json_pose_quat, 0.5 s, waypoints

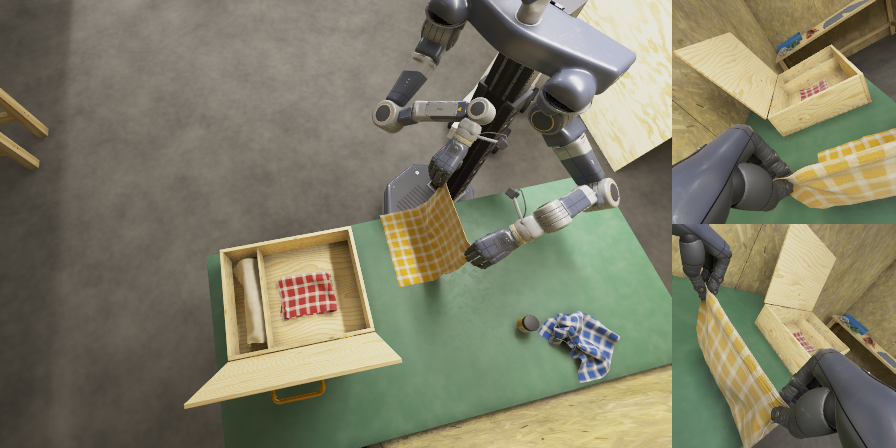R 364 121 1051, 21 12 -97, 97 9 23, 0, tips 14 38 125, 17 50 125, 3 48 126, -13 47 122, -27 49 110. L 475 330 1048, 19 -16 -97, -95 23 -23, 0, tips 12 -43 124, 18 -52 126, 3 -49 125, -13 -47 122, -27 -49 109. Base. Camera 986 322 2060, -25 -29 -92, -75 66 0
{"right": {"position": [0.364, 0.121, 1.051], "rotation": [0.039, 0.666, 0.736, 0.118], "gripper": 0.000, "thumb": [0.014, 0.038, 0.125], "index": [0.017, 0.050, 0.125], "middle": [0.003, 0.048, 0.126], "ring": [-0.013, 0.047, 0.122], "little": [-0.027, 0.049, 0.110]}, "left": {"position": [0.475, 0.330, 1.048], "rotation": [0.029, -0.606, 0.785, -0.122], "gripper": 0.000, "thumb": [0.012, -0.043, 0.124], "index": [0.018, -0.052, 0.126], "middle": [0.003, -0.049, 0.125], "ring": [-0.013, -0.047, 0.122], "little": [-0.027, -0.049, 0.109]}, "base": [0.000, 0.000, 0.000]}

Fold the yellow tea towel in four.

{"right": {"position": [0.331, 0.138, 1.012], "rotation": [0.039, 0.659, 0.742, 0.116], "thumb": [0.018, 0.062, 0.115], "index": [0.019, 0.037, 0.120], "middle": [0.005, 0.041, 0.123]}, "left": {"position": [0.442, 0.347, 1.008], "rotation": [0.029, -0.610, 0.783, -0.122], "thumb": [0.017, -0.064, 0.115], "index": [0.020, -0.037, 0.120], "middle": [0.005, -0.044, 0.122]}}
